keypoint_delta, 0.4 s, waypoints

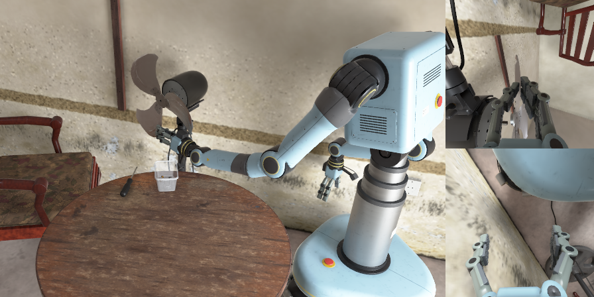R 522 1158 1611, 0 100 0, -66 0 -75, 104. L -197 858 1558, -74 -7 67, -66 -14 -74, 2. Camera 1463, 3 51 86, 100 -5 0

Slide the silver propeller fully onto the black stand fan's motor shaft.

R500500500 L512503501497497494490496489
